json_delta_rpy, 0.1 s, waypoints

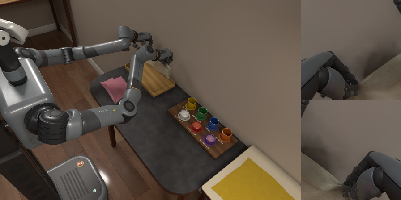R 791 30 156, 38 2 -93, 93 1 38, 0, tips 16 33 125, 24 49 124, 6 49 125, -14 43 56. L 790 208 157, 38 0 -93, -93 -1 -38, 0, tips 17 -37 124, 24 -51 125, 6 -49 125, -14 -42 56. Base. Camera 78 -755 965, 42 53 -74, 82 -58 4

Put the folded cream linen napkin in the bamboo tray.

{"right": {"position": {"x": -8.9, "y": -1.8, "z": -29.0}, "rotation": {"roll": -0.1, "pitch": 0.3, "yaw": -0.1}, "thumb": {"thumb_x": 2.1, "thumb_y": 21.3, "thumb_z": -6.8}, "index": {"index_x": -0.5, "index_y": -7.5, "index_z": -3.2}, "middle": {"middle_x": 0.0, "middle_y": -8.3, "middle_z": -4.7}, "ring": {"ring_x": 0.2, "ring_y": -0.8, "ring_z": 0.7}}, "left": {"position": {"x": -9.5, "y": -1.5, "z": -28.0}, "thumb": {"thumb_x": 1.0, "thumb_y": -17.8, "thumb_z": -6.2}, "index": {"index_x": -1.0, "index_y": 10.0, "index_z": -3.9}, "middle": {"middle_x": 0.0, "middle_y": 7.8, "middle_z": -4.4}, "ring": {"ring_x": 0.1, "ring_y": 0.1, "ring_z": 0.3}}}
